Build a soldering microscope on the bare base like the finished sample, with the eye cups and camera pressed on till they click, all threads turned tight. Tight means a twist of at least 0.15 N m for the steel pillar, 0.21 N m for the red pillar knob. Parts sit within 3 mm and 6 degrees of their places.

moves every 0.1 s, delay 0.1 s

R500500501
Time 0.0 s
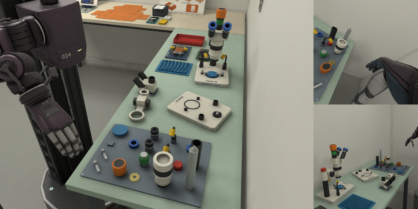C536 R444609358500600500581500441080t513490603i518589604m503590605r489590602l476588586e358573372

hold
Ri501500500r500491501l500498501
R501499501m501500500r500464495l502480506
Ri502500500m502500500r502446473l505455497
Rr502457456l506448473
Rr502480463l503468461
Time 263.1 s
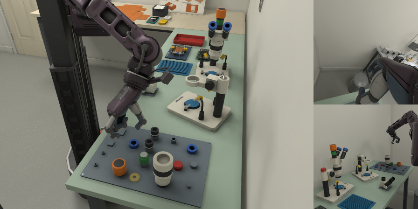C536 R478603353514597479417500444027t513512591i513567591m505537563r492534556l482533550e448535423

B478449446
B480453450
B482458455
B484462460
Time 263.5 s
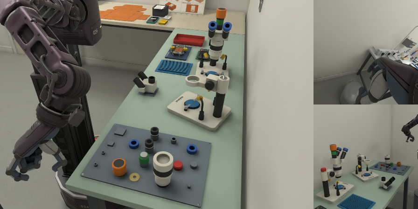C536 R438604325510597477409500458027t513512591i513567591m505537563r492534556l482533550e419535397

B487467466
B489474473
B492481480
B495488487
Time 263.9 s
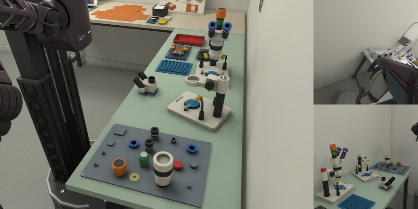C536 R412604310508597476405500467027t513512591i513567591m505537563r492534556l482533550e398535383

hold
hold
hold
hold
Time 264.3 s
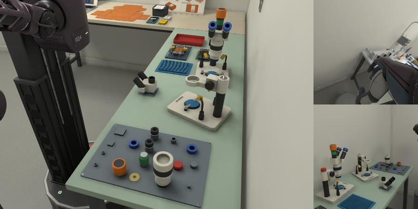C536 R408603309508597476405500469027t513512591i513567591m505537563r492534556l482533550e394534381

hold
hold
hold
hold
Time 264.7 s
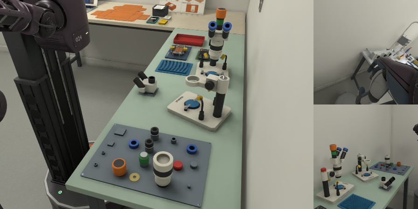C536 R408603309508597476405500469027t513512591i513567591m505537563r492534556l482533550e394535381

R502500503500497500500
R504503504500494500500
R506505506499490500500
R509506507499486500500
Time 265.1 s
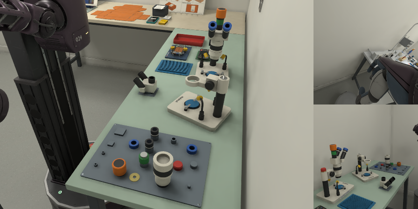C536 R409604310509597476407500463027t513512591i513567591m505537563r492534556l482533550e393534381

R510507509499483499500
R511508510499481499500
R511509510499481499500
R511509510499482500500
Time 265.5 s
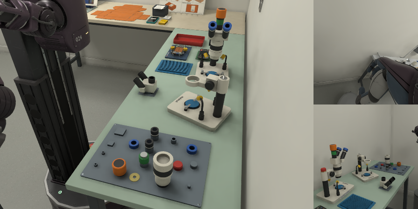C536 R414608313516596478419500441027t513512591i513567591m505537563r492534556l482533550e390531383

R511509510499482500500
R511509510499482499500
R511509510500482499500
R511509510500481499500
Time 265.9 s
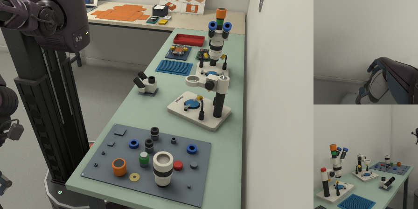C536 R418612317522596482438499422027t513512591i513567591m505537563r492534556l482533550e387530384

R511509510500481499500e496500501
R511509510499482499500
R511509510499482499500
R511509511500481498500
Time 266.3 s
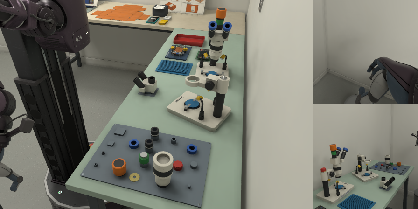C536 R423616321527596488461499408027t513512591i513567591m505537563r492534556l482533550e385530385

R511510511500481499500
R512510511500482499500
R512510511500482499500
R512510511500482499500
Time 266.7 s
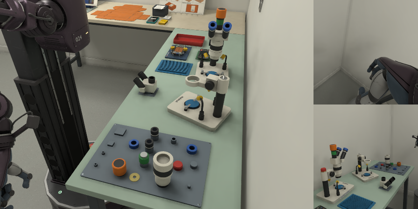C536 R428620326531595496488500401027t513512591i513567591m505537563r492534556l482533550e381533385

R512510511500482498500
R513509511500481498500
R513510512500481499500
R513510512500482499500
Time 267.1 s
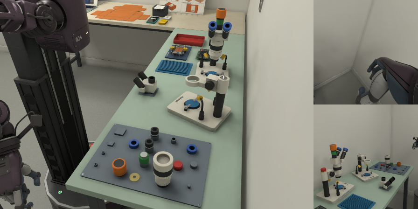C536 R433625330533594505516500401027t513512591i513567591m505537563r492534556l482533550e378537384

R513510512500482499500
R514510512500482499500
R514511513501482499500
R515511513501482498500
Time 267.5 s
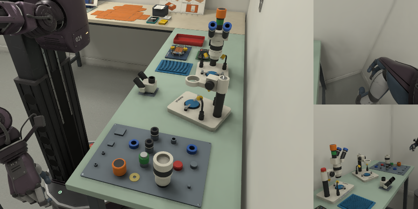C536 R438629336531594514542499409027t513512591i513567591m505537563r492534556l482533550e378542382

R515511513501482498500
R516511514501481499500
R517511514501481499500
R517511515501482499500
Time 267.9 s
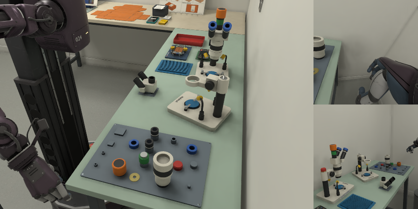C536 R445634341528593524565500424027t513512591i513567591m505537563r492534556l482533550e381547380

R517511516501482499500
R518511516501482499500
R519512516501482499500
R520512517501482498500e506527495
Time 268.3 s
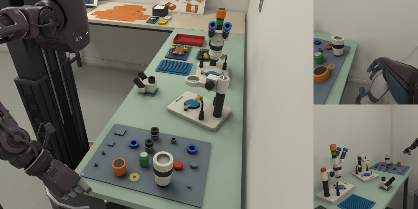C536 R452639348522592532583500444027t513512591i513567591m505537563r492534556l482533550e386552377

R521512518502481498500
R522511519502481499500
R520512518501483500500
R520512516501484499500e501556506
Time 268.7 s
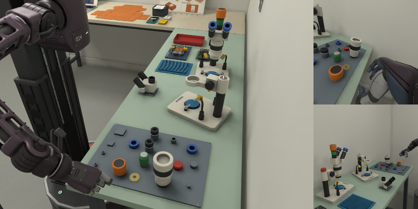C536 R461645356513591540595500469027t513512591i513567591m505537563r492534556l482533550e387566376

R523512517501483499500e515551506
R527512520501482500500
R528513521501482500500
R528513522501482500500
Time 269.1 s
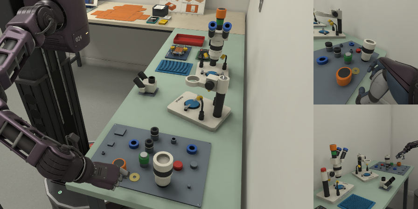C536 R470650364503590544600500493027t513512591i513567591m505537563r492534556l482533550e392588378

R527513521502482500500
R524512519502484500500
R519510515501488500500
R512507510500492500500
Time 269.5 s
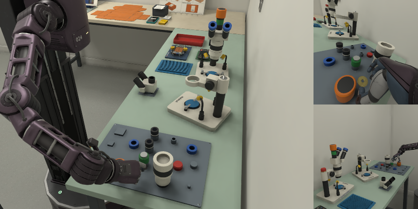C536 R480656372492588546598499518027t513512591i513567591m505537563r492534556l482533550e408599382

R505503505
R501500503500499500500
hold
hold
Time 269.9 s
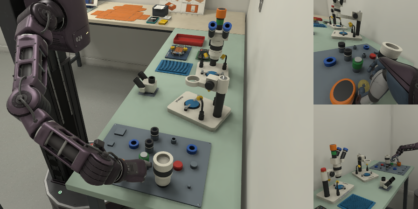C536 R482657374489588546597500523027t513512591i513567591m505537563r492534556l482533550e414601384

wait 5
R500503501
R501508501
R501513501
R500515501
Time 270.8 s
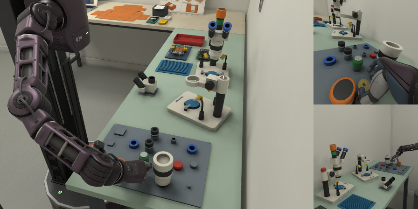C536 R483659374490588546597500523027t513512591i513567591m505537563r492534556l482533550e415602384

R500511500
R500507501
hold
hold
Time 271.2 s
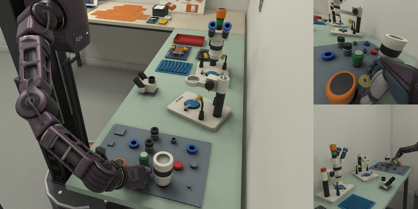C536 R483664374490588546597500523027t513512591i513567591m505537563r492534556l482533550e418604386

hold
Rt500505500i500495501
hold
Ri500495500
Ri501495500
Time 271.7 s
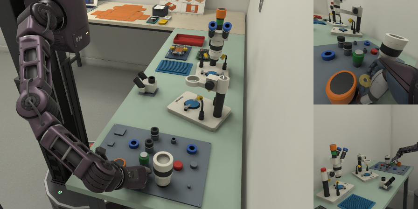C536 R483664374489588546597500523022t513515591i513564592m505537563r492534556l482533550e418604386

Ri501495500
Ri500495500
Rt500496500i501495500
R500500501t500501499i500498499r500500499
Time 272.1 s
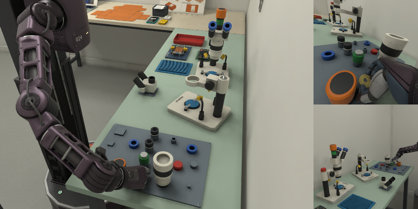C536 R483664374490588546597500523018t513517591i514558592m505536563r492534556l482533550e418604386

Rt501505499i501497498m500500498r500500497l501500498
R500500502t500507499m500500497
R500500502i500496499
Rt499503499i500496499m500500497r500500498l500500498
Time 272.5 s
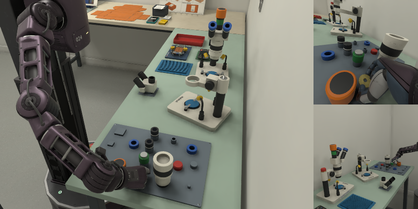C536 R483664374490588546597500523018t514517591i514558592m505537561r492534554l482533549e418604386

R499501501t499502499m500500497r500500498
Rl500500498
R500501501t500503499m500500498r499501498l500501498
Ri501494498m500501498
Rt499504498r500501498
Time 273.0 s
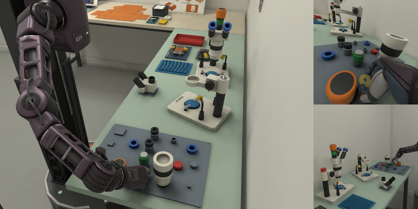C536 R483664374490588546597499523017t514518591i514559592m505537557r492534551l482533546e418604386

Rt499505498i501493498m500500498r500501498l500501498
Rm500500498
R500499501r500501498
Rm500501498l500501499
R500497502t499504498i501494498
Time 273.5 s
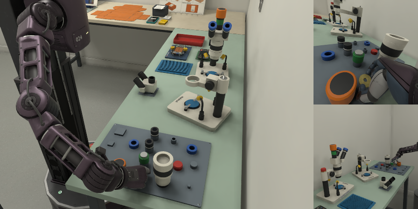C536 R483664374490588546597500523018t514518591i514559592m505537554r492536548l482535544e418604386

R499494502t499502499i501496499m500500501
R499490501m500499502r500499501l501499501
R499487500500501500500m500499503r500499502l501499502
R497483499500504500500
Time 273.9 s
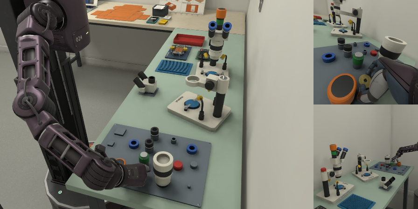C536 R483661374490588546597500523017t513518591i514559592m505537554r492535548l482535544e416603385

R494479498500507500500
R491475498500511499500
R488473500500515499500
R485474505500517500500i500495498m500500501r500500501
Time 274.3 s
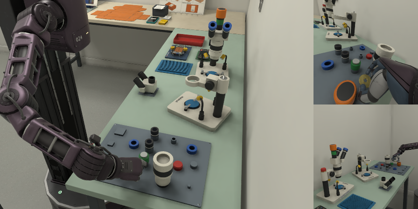C536 R480652373496588546599499510017t513518591i515559592m505537556r492535550l482534545e407598382

R483478510500517500500t500503499
R485484511500514500500i501494498m500500499r500500499
R489490510501510500500t500504498l500500499
R494495507501506500500i501493497m500500498r500501498
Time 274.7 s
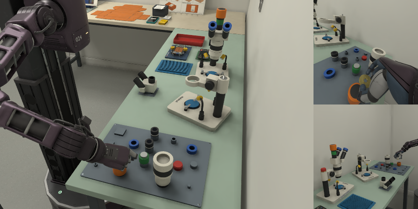C536 R474644376506589546599499488017t513518591i514559592m505537556r492535550l482534545e391584377

Rm500500498l500500498
Rr499501498l500501499
hold
hold
Rm500501499l500500499 B500504500
